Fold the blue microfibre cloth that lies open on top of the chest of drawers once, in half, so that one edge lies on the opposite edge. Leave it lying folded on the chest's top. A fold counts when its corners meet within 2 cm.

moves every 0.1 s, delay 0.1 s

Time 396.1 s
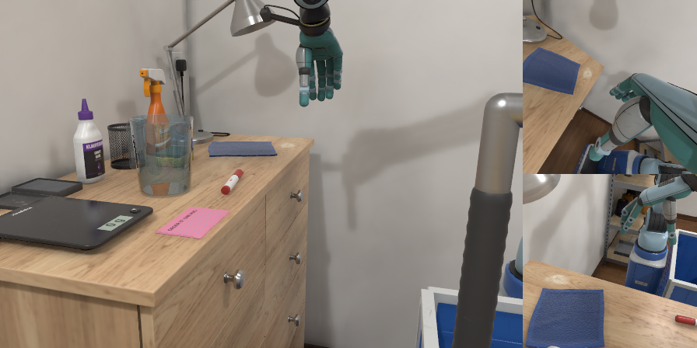C515 R528526520500600500529500596114t518487647i525624648m505625649r485625645l467623622e632459481

hold
R499501504499496500500t500503501i500496501m500496500r500496500l500497501
R496502510498489499500t500507501i500493501m500493500r500493500l500495503
R493505518496480498500t500510501i500491500m500490500r500490500l500493504
R490507525495471498500t500511500i500491500m500490500r500490500
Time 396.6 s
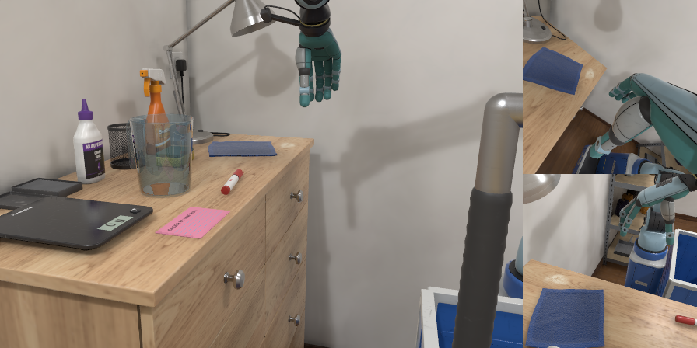C515 R528526522501600499522501597108t518493648i525618650m505619649r485619645l466619624e632459482

R489509530494466497500t500510500i500490500m500489500r500490500l501494503
R488509532494464497500t500505500i500497500m500498500r500494500l500495502
R488510533496463496500t501520501i500489501m500494500r500496500l500495502
R488511532497463496500t500502500i500499500m500498500l500499501
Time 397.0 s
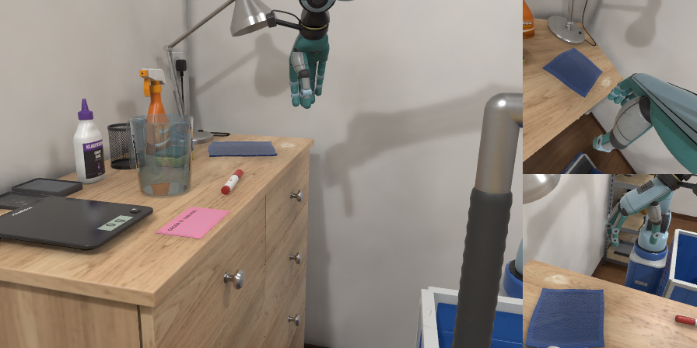C515 R524529531507599492485508599087t518504648i525608649m505610649r485609645l467611628e635459484

R487512532499462496500t500506500i500497500m500497500l500499501
R487513532500462496500t499492499i500503499
R487513531501463497500
R488514531502463498500
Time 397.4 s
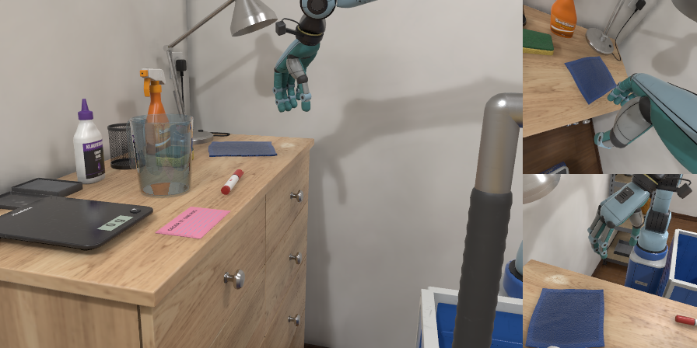C515 R520533542515599495446513583080t518508648i525605649m505607649r485607645l467609629e634459487

R488514530503463499500
R489515531504463500500
R489516531505463501500
R489517531506463502500
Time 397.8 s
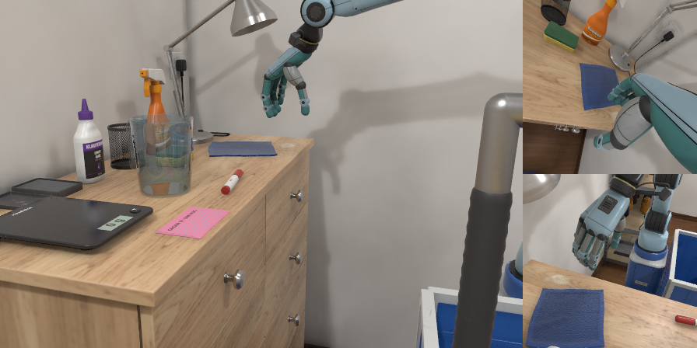C515 R516538552518598505417512554083t518505648i525606649m505607649r485607645l467609629e632460491

R490517531506462503500
R490518531505463504500
R491516528505466505500
R493514524504473505500
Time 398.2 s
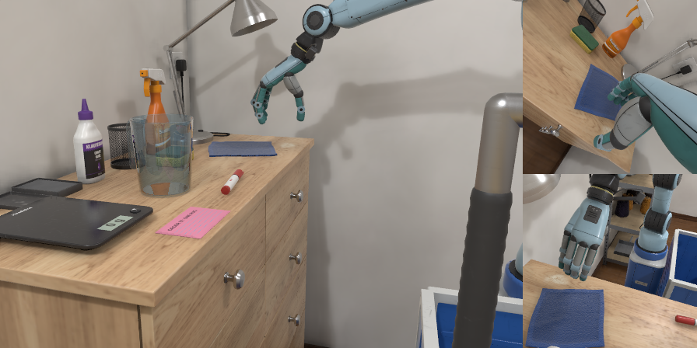C515 R513544562510598517401508515083t518505648i525606649m505606649r485607645l467609629e629462497

R495510516502481504500
R498505510
hold
R500499501500499501500
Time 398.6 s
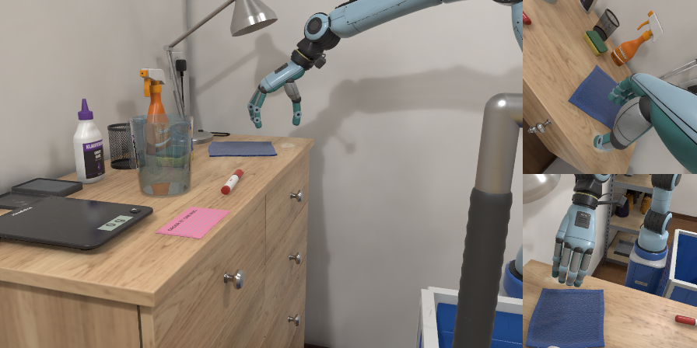C515 R511547568503598521400504494083t518505648i525606649m505606649r485607645l467609629e627463502

R500500500
hold
hold
R500509501500500499500t500502500i500497500m500498500r500498500l500495501
R500519503500501497500t500505500i500495500m500495500r500495500l500493501
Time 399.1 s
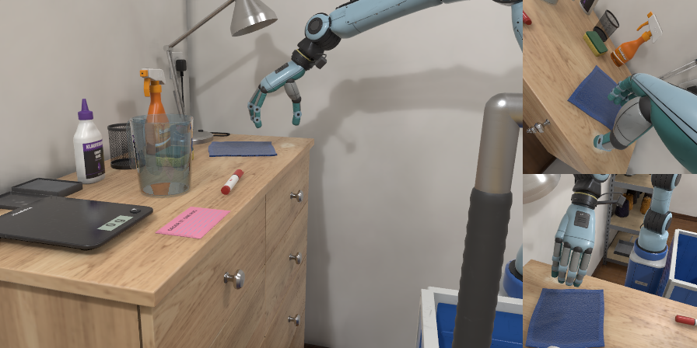C515 R511547568502598521400503494083t518505648i525606649m505606649r485607645l467609629e627464502

R500528504500501496500i500494500m500495500r500495500
R499530504500501496500t500504500m500495500r500495500
R500527503t500504500i500497500m500499500
R499522502501500498500t501515499i500492500m500496499
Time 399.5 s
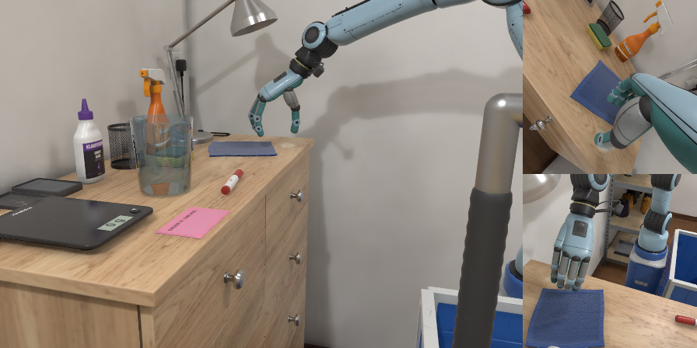C515 R511554569505598521400507495073t518510648i525600649m505601649r485602645l467602630e624465504

R500514501t500501500i500499500m500499500
hold
Ri500504500
hold
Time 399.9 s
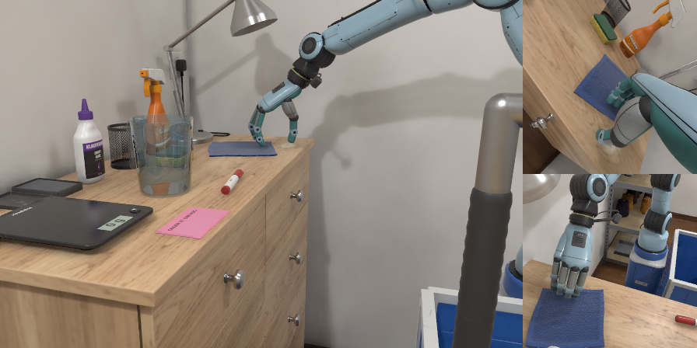C515 R511560570507597522401509495066t518515648i525598649m505599649r485600645l467602630e622466505

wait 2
R500502500
R500504500
R500507500
R500507500499500499500
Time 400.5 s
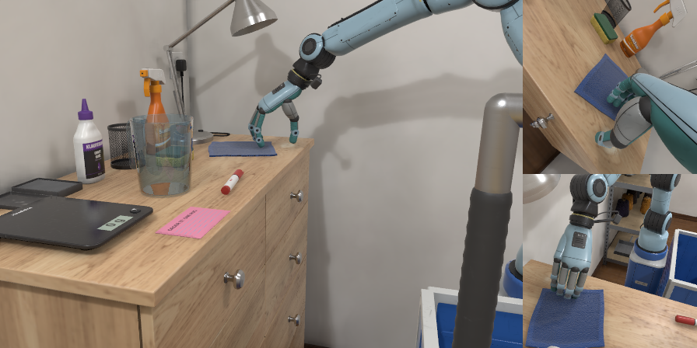C515 R511560570507597522401509495069t518512648i525599649m505599649r485600645l467602630e622466505

R500508500
R501508500
R500500500500500500500
hold
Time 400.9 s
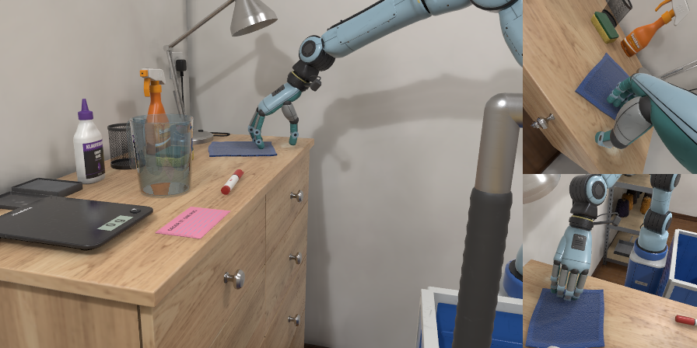C515 R511562570507598521400508495069t518512648i525598649m505599649r485600645l467602630e621467506

hold
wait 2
Ri501501501
R501500500
R506501500i501502500
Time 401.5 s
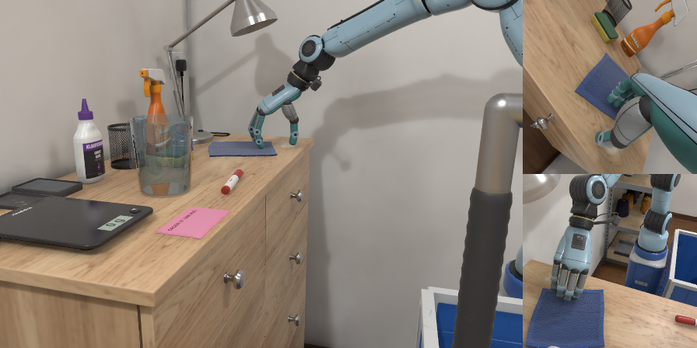C515 R511561570507597521401508495069t518512648i525599649m505599649r485600645l467602630e621467506

R512502501500501499500
R517502501
R519501501i500499500
R519501501i500498500
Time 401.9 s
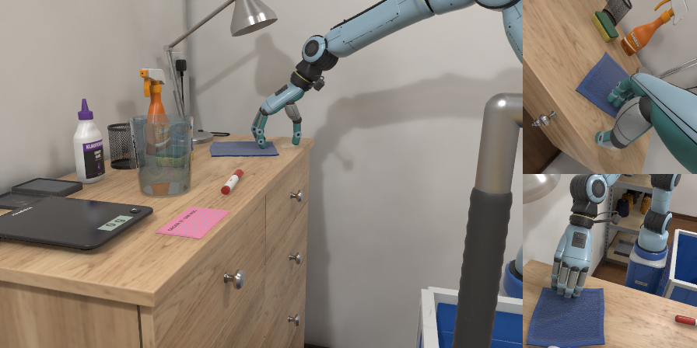C515 R513561570507597521400508495071t518512648i525602649m505599649r485600645l467602630e623466505

R519501500i500497500
R519501501i500496500
R519502501500500500500t500501500i500498500m500499500r500499500l500498500
R516504500500499506500t500503500i500496500m500497500r500497500
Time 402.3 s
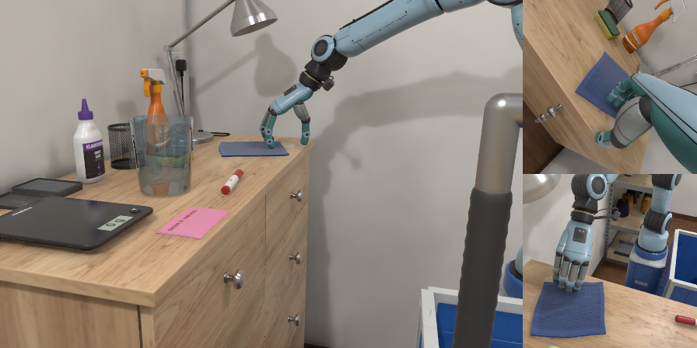C515 R519561570507597521400508495070t518512648i525601649m505599649r485600645l467602630e627464503

R513506500499499513500t501507500m500498500r500494500l500495500
R512508500499500518500t500501500i500499500r500499500l500499500
R512508501499500521500t500502500i500497500m500497500r500498500l500497500
R512508501499500522500t500504500i500495500m500495500r500496500l500497500
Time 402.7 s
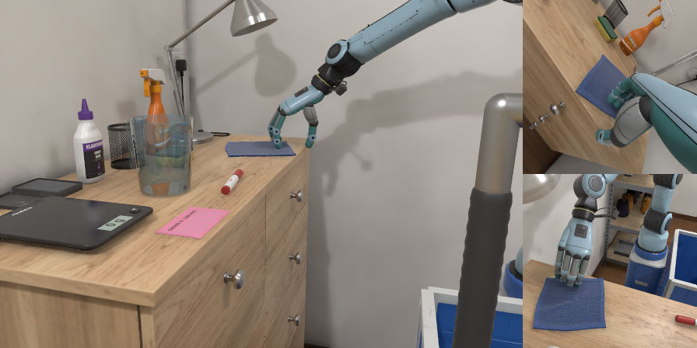C515 R523563570496598520400497495064t518517648i525599649m505597649r485596645l467598630e633463501

R512508502499500523500t500504500i500493500m500495500r500495500l500495500
R512508502499501523500t500504500m500495500r500495500l500495500
R511508502499501523500t500504500i500495500m500495500r500495500l500496500
R511507502499501523500i500495500m500495500r500495500l500496500
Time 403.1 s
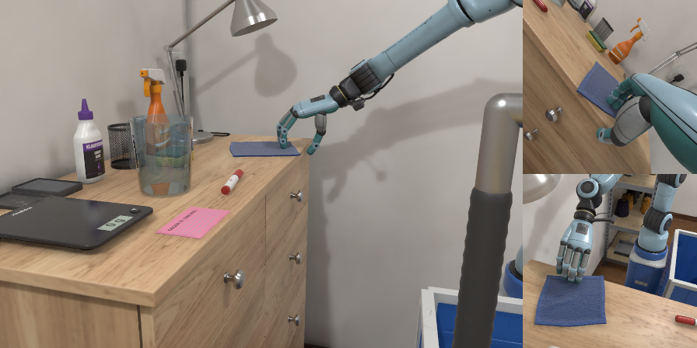C515 R526565570472594518404472495055t518520648i525594649m505592649r485592645l467593630e640467499

R511506502499501523500t500504500i500494500m500495500r500495500l501496500
R512506502499501523500t500504500m500495500r500496500l501496500
R511505502500500523500t500504500i500495500m500495500r500496500l500496500
R510503502500500519500t500504500i500495500m500495500r500496500l500496500
